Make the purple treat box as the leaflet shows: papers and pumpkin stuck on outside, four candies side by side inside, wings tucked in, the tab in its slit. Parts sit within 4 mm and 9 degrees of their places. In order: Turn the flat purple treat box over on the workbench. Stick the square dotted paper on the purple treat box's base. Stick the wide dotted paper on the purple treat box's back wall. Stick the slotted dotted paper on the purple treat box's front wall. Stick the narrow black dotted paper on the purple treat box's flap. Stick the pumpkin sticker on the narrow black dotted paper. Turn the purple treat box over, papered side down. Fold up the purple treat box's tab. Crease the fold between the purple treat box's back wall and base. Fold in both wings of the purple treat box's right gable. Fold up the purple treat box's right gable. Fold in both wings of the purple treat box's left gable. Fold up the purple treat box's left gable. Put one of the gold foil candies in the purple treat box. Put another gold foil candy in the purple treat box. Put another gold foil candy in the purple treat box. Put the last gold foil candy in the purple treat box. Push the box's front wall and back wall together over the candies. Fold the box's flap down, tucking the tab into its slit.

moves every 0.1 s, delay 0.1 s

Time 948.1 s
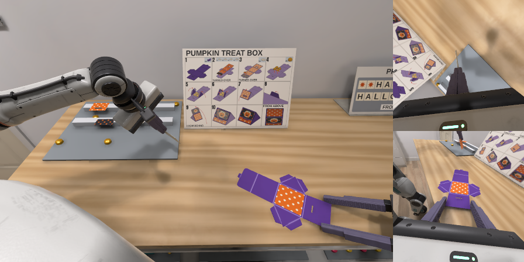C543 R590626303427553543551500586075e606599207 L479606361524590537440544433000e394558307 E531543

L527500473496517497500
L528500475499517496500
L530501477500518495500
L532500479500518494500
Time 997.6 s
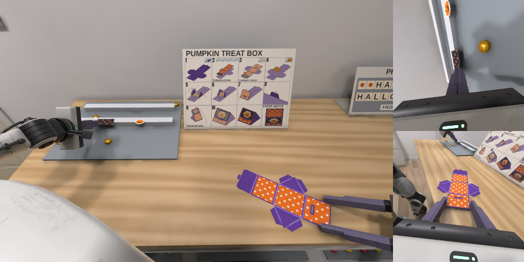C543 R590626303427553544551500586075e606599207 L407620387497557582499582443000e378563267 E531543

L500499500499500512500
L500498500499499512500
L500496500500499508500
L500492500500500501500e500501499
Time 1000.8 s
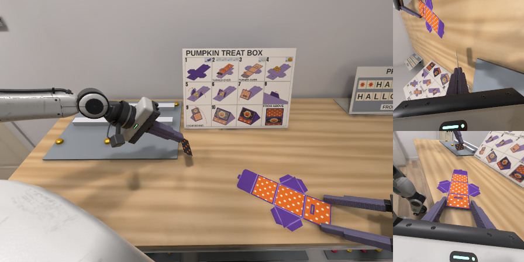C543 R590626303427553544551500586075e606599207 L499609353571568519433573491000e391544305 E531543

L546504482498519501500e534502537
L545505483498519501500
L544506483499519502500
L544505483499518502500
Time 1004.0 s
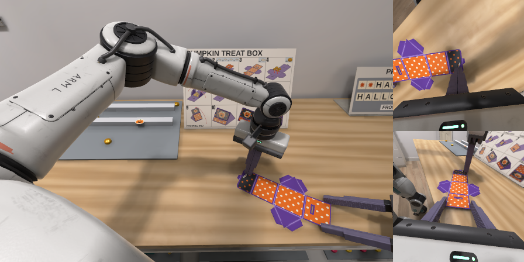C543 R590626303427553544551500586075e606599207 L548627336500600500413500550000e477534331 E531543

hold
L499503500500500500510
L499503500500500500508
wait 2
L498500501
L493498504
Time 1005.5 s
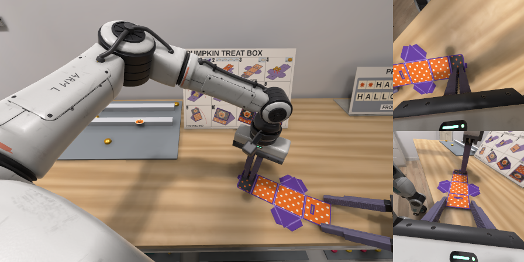C543 R590626303427553544551500586075e606599207 L547628331500600500413500550006e477534331 E531543

L498500497
L494496491e497491500
L492497487e496490500
L493502489e496497501
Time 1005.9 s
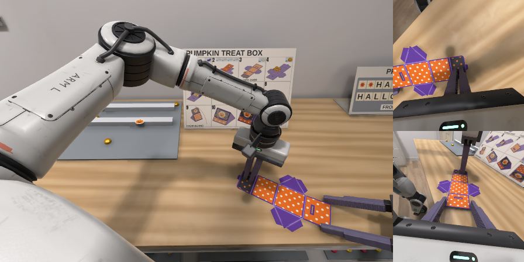C543 R590626303427553543551500586075e606599207 L546628329500600500413500550006e476533331 E531543

L496506493
hold
hold
L494486502499500501539
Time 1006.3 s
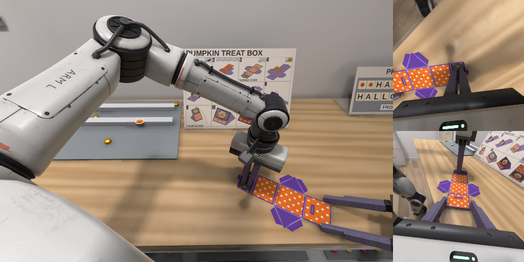C543 R590626303427553544551500586075e606599207 L544629327501600501413500550006e475532331 E531543

L487472507499499501500
L476472517500497500500
L464481525500496500500
L459486529500495500500e458490504
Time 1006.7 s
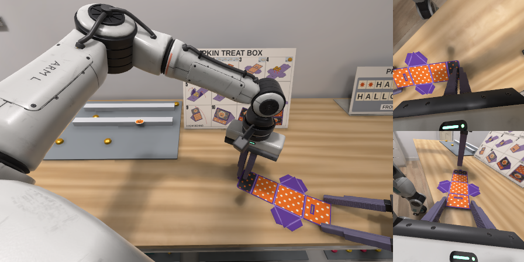C543 R590626303427553544551500586075e606599207 L536619332500600500412500547027e463527333 E531543

L458487528500495500500e459490501
L459487527500496501500
L458488528500496501500
L458490529500495501500
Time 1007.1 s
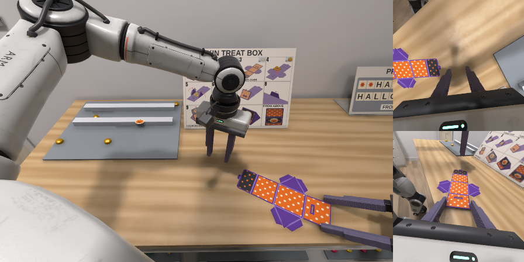C543 R590626303427553544551500586075e606599207 L520614342500600500409500542045e449524333 E531543

L458492529500495500500
L458495529500496500500e466501493
L457496529500496501500e470500492
L457497529500496501500e473502492
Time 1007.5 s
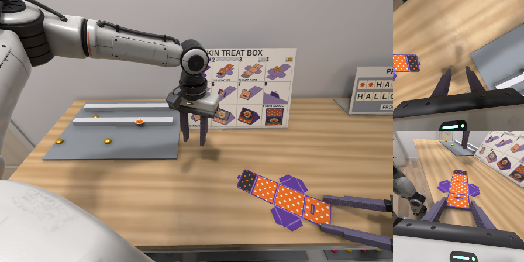C543 R590626303427553544551500586075e606599207 L502610355501600500407501536045e432525331 E531543

L457499529500495501500
L457501529500495501500
L457502529500495501500
L458503529501495500500
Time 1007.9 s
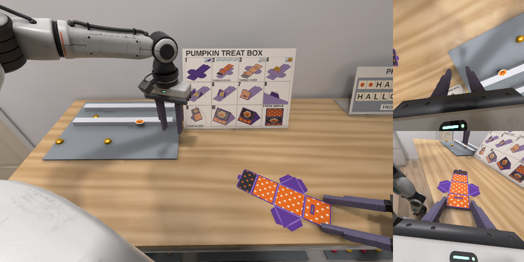C543 R590626303427553544551500586075e606599207 L483610367500600500404500529045e421527327 E531543

L458504529501495500500e487503494
L457505529500495501500
L458505529500495501500
L458507528500495501500
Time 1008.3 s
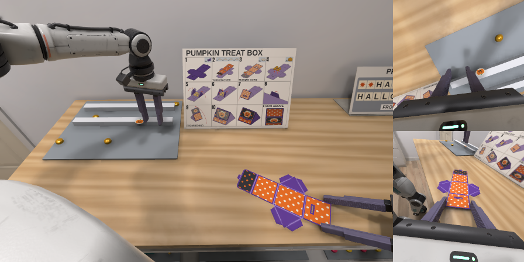C543 R590626303427553544551500586075e606599207 L462611382500600500402500521045e415530325 E531543

L460507526501495500500
L475504517501497500500
hold
hold
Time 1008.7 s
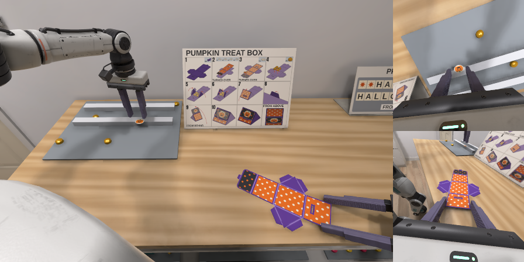C543 R590626303427553544551500586075e606599207 L449614390501600499401501515045e414533325 E531543

hold
hold
L501511501
L502521502500501500500
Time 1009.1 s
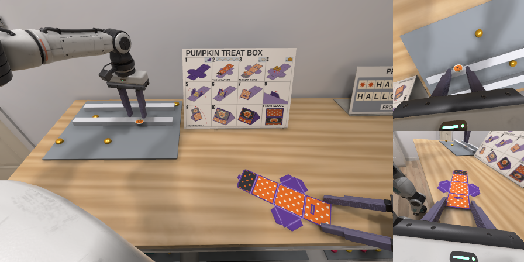C543 R590626303427553544551500586075e606599207 L449614390500600500401500515045e414533325 E531543

L502520502
L501512501
L500505500
Le501496500
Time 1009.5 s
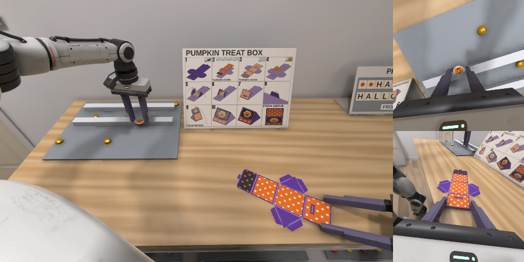C543 R590626303427553544551500586075e606599207 L449621391500600500401500516045e416535326 E531543

hold
hold
L500501500500500500497
L500500500
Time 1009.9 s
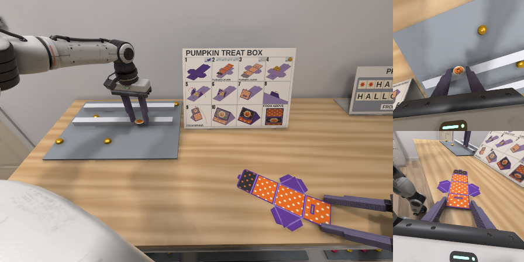C543 R590626303427553544551500586075e606599207 L449621391500600500401500516045e416534326 E531543

hold
L500500500500500500497
hold
L500500500500500500497
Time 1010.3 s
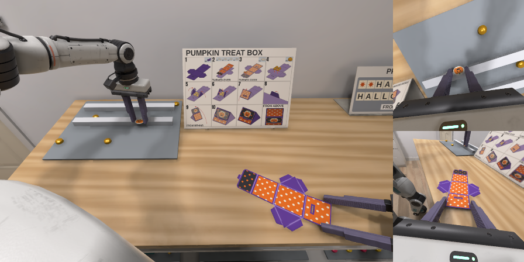C543 R590626303427553544551500586075e606599207 L449621391500600500401500516039e416534326 E531543

hold
L501500500500500500497
hold
hold
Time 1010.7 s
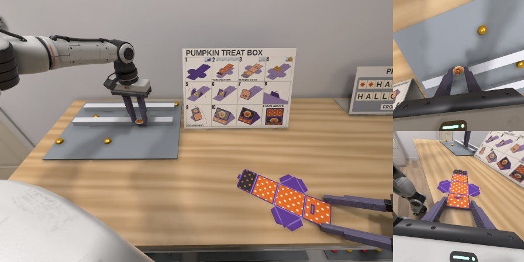C543 R590626303427553544551500586075e606599207 L449621391500600500401500516035e416534326 E531543

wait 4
L500499500500500498500
L500499500499500495500
L499499500499500494500
L499499500499500495500
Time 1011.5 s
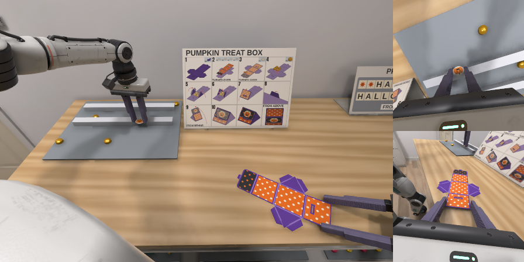C543 R590626303427553544551500586075e606599207 L449621391503600499401503516035e415535326 E531543

L500498500
L501495500
L501486500501500504500
L500479500501500508500
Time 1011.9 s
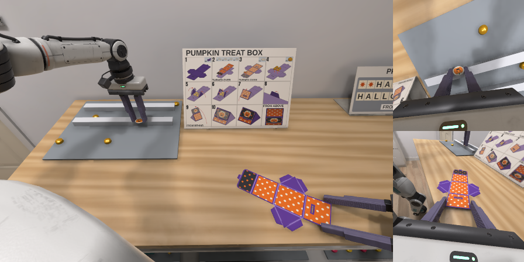C543 R590626303427553544551500586075e606599207 L449619391507600499402507516035e414534325 E531543

L500484500501500506500
L500494500
L499500500500500501500
hold
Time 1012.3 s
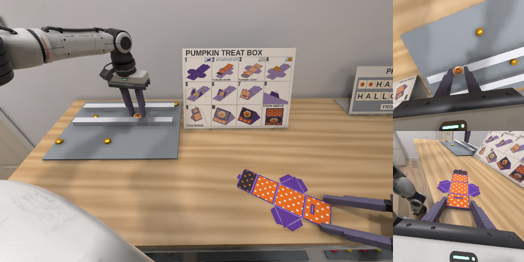C543 R590626303427553544551500586075e606599207 L449614391500600500401500516035e415532325 E531543

hold
hold
L512500492500508500500
L524499484500515500500
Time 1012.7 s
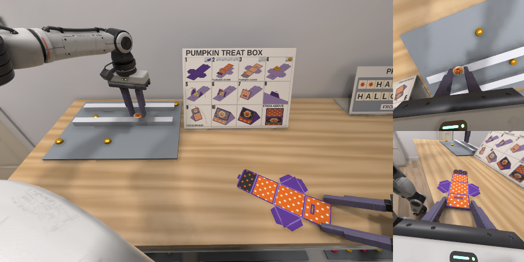C543 R590626303427553544551500586075e606599207 L449614391500600500401500516035e415532325 E531543

L529498481500518500500
L529498481500519500500e503494501
L529499481500518500500
L529499481499518500500
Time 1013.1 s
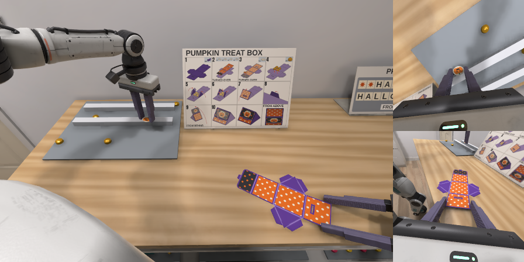C543 R590626303427553544551500586075e606599207 L461613384499600501409499541035e415531325 E531543

L528499482499518499500
L527499482500518499500
L527500482500518500500
L527499483499518500500
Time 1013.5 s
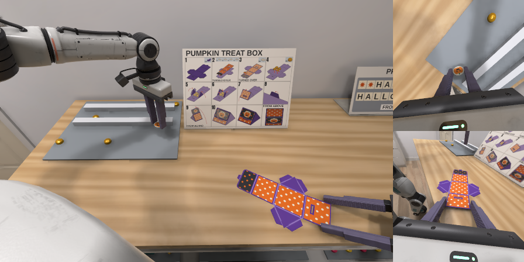C543 R590626303427553544551500586075e606599207 L474613375500600501425499567035e419530327 E531543

L526500484499518500500e512494504
L525500483500519499500
L525500483500518499500
L525500484500518500500
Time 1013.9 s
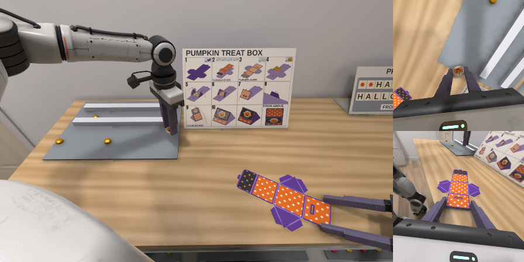C543 R590626303427553544551500586075e606599207 L486613367500600500447500585035e424528329 E531543

L527501483499518500500
L529501481499518500500
L532502479500518500500e522497506
L534502478500518499500e523495505
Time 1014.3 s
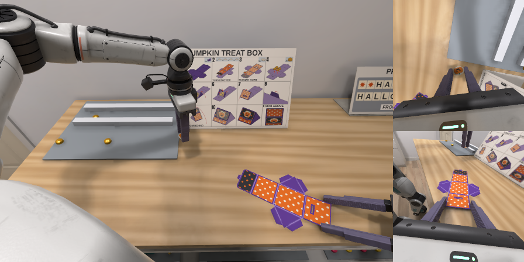C543 R590626303427553544551500586075e606599207 L498613359500600500472500596035e432528331 E531543

L535503478500518499500
L534503478500518500500
L532503479500518500500
L531504480500518499500
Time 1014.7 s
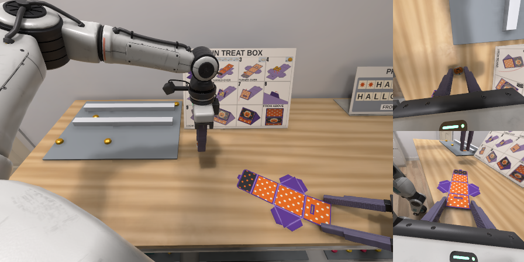C543 R590626303427553544551500586075e606599207 L513614350500600500499500600035e444527333 E531543

L530505480500518499500
L530505481500518500500e528501501
L529504482500518500500e529501500
L529505481500518500500e528503499
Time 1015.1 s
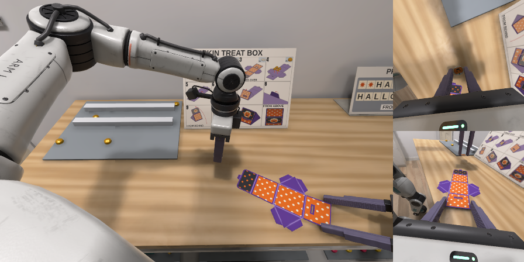C543 R590626303427553544551500586075e606599207 L526616341500600500527500596035e456529334 E531543

L529505481500518499500e526504498
L529505482500519499500e528502496
L528506482500519500500e529504495
L526508483500517500500
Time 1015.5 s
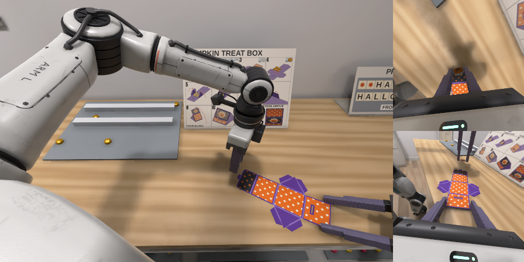C543 R590626303427553544551500586075e606599207 L539618333500600500553500585035e469530332 E531543

L518516488500511499500
L509523494500505499500
L503517498
L501506500
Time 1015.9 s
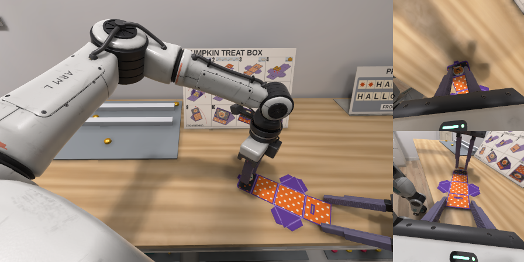C543 R590626303427553544551500586075e606599207 L545625329500600500564500577035e474534332 E531543

hold
hold
hold
L500504500
L500508499
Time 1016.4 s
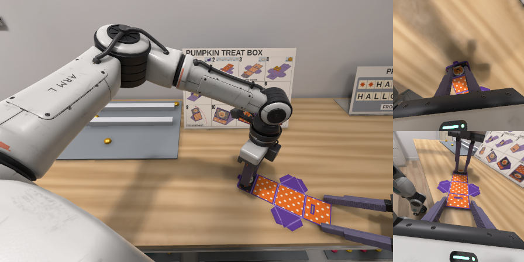C543 R590626303427553544551500586075e606599207 L546626329500600500564500577035e474535332 E531543

hold
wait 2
L500501500500500500507
hold
hold
